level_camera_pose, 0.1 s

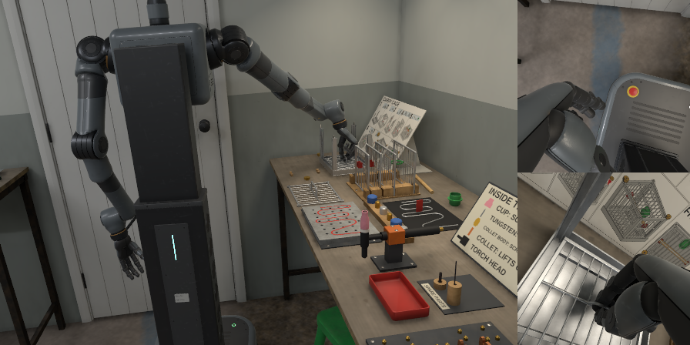R 341 571 1813, -33 94 -8, 94 33 -8, 0, tips 16 44 122, 24 55 125, 6 54 124, -14 43 56. L -509 829 1415, 64 65 -40, 47 -75 -47, 96, tips 17 13 122, 29 -106 123, 6 -107 125, -18 -107 121. Base. Camera 1440, -2 32 95, 100 7 0
R585643703467594492594533492000t500500500i500500500m500500500r500500500 L373707604564565460547425453096t500500500i500500500m500500500r500500500 B500500500

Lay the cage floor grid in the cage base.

R585639703467594492594533492018t501484501i501511499m500513500r500499505
